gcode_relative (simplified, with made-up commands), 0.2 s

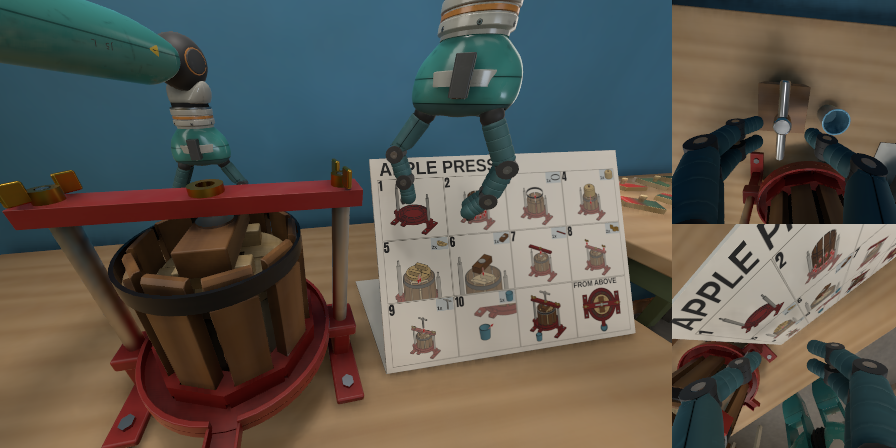R 460 -119 241, 0 0 -100, -47 -89 0, 50, tips 0 -34 146, 12 33 147, -12 33 147. L 622 230 153, 0 0 -100, 20 -98 0, 45, tips 0 31 145, 12 -30 146, -12 -31 146. Base. Head 0 28. Camera 199 0 345, 88 0 -47, 0 -100 0

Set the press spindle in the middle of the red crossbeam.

T1 G91 G1 X0.0 Y0.0 Z0.0 A0.0 B0.0 C0.0 S50.1
T2 G91 G1 X-0.1 Y0.3 Z-16.8 A0.0 B0.0 C0.0 S30.0
T2 M100 (thumb) 0.0 -6.7 -1.0
T2 M100 (index) 0.0 4.0 -0.4
T2 M100 (middle) 0.0 4.2 -0.4
